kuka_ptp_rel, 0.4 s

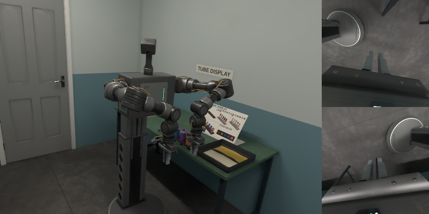R joints 99 13 -114 111 -66 1 96, 450 -105 983, 0 0 -100, -100 0 0, 15. L joints 101 13 -116 112 -64 1 97, 450 105 982, 0 0 -100, 100 0 0, 15. Torso joints 828. Base. Camera 1296 -800 1636, -77 57 -30, 58 81 7

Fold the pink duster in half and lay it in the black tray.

R: PTP_REL {A1 0.02, A2 -0.01, A3 0.02, A4 0.09, A5 -0.02, A6 -0.03, A7 0.10}
L: PTP_REL {A1 0.02, A2 0.02, A3 0.01, A4 0.11, A5 -0.01, A6 -0.05, A7 0.08}
SET_base({forward -129.2, left -0.3, turn_left 0.30})
